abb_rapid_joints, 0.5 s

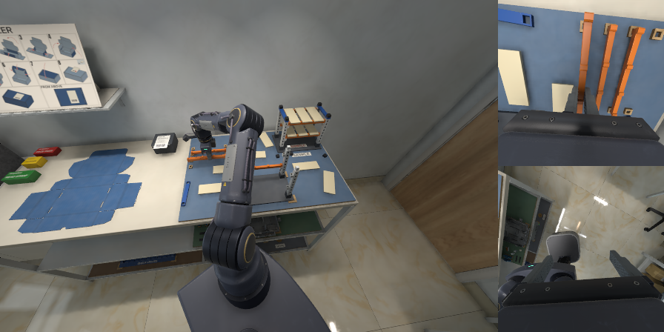R joints 11 3 18 82 -21 97 4, 390 -295 396, 0 0 -100, 0 -100 0, 110. L joints 34 48 -68 73 46 66 53, 232 695 81, 0 0 -100, 50 87 0, 11. Torso joints 575. Base. Head 53 49. Camera 20 64 726, 40 52 -75, 80 -61 0
T_ROB_R: MoveAbsJ [11.1,3.4,17.9,81.6,-21.1,97.1,4.4], vmax, fine, tool0;
T_ROB_R: g_MoveTo 110.0;
T_ROB_L: MoveAbsJ [34.0,47.7,-68.0,73.0,45.9,66.2,52.6], vmax, fine, tool0;
T_ROB_L: g_MoveTo 10.9;
Set_torso [574.5];
Set_base [0.0,0.0,0.0];
Set_head [52.7,48.7];

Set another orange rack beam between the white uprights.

T_ROB_R: MoveAbsJ [11.2,3.4,17.8,81.7,-21.0,97.0,4.4], vmax, fine, tool0;
T_ROB_L: MoveAbsJ [25.7,37.4,-76.7,68.2,37.5,79.5,57.8], vmax, fine, tool0;
T_ROB_L: g_MoveTo 0.0;
Set_head [52.6,48.7];
